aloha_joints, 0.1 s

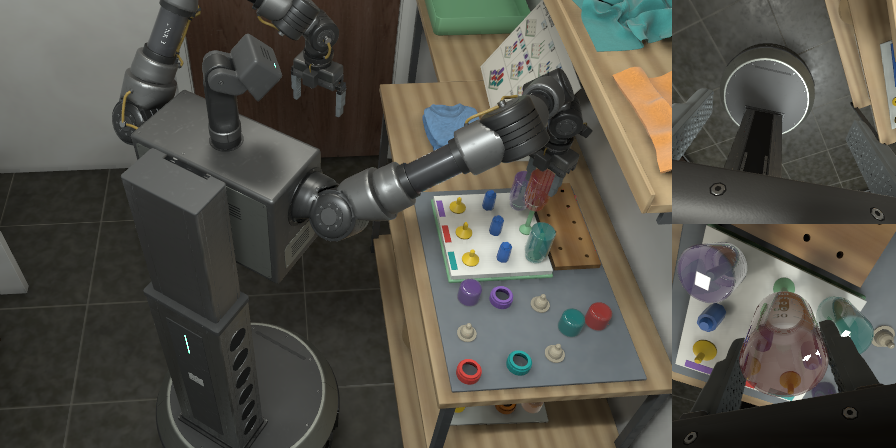R joints -36 136 13 85 -61 39 -47, 503 -558 210, 0 0 -100, -29 -96 0, 57. L joints 152 -4 -123 110 -31 46 -149, 387 -8 286, 0 0 -100, 0 -100 0, 110. Torso joints 673. Base. Camera -781 -737 1458, 56 32 -76, 52 -85 2
[2.658, -0.069, -2.142, 1.927, -0.544, 0.807, -2.599, 1.00, -0.623, 2.382, 0.230, 1.475, -1.056, 0.678, -0.827, 0.52, 0.673, 0.000, 0.000, 0.000]

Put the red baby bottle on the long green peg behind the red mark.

[2.657, -0.069, -2.143, 1.925, -0.544, 0.808, -2.600, 1.00, -0.656, 2.365, 0.241, 1.488, -1.030, 0.644, -0.806, 0.47, 0.673, 0.000, 0.000, 0.000]
